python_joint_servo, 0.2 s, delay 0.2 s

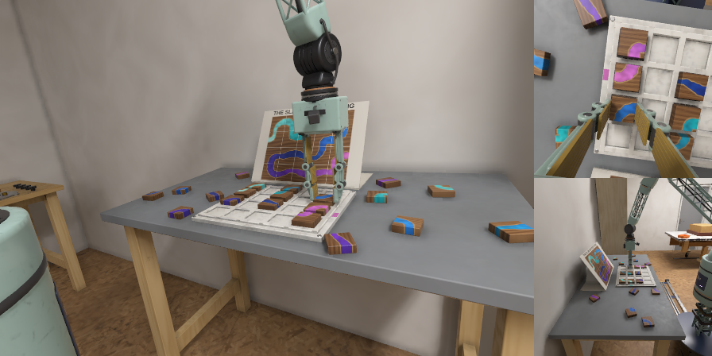R joints 21 44 114 -1 22 159, 684 -247 867, 0 0 -100, -1 100 0, 50. Torso joints 155. Base. Camera 20 -489 1102, 82 52 -25, 51 -86 -11
arm.servo_j([0.360, 0.759, 1.994, -0.009, 0.390, 2.783])
arm.gripper.move(0.050)
torso.move(0.155)
base.move(0.000, 0.000, 0.000)

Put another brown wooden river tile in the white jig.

arm.servo_j([0.360, 0.762, 1.993, -0.008, 0.391, 2.782])
arm.gripper.move(0.066)
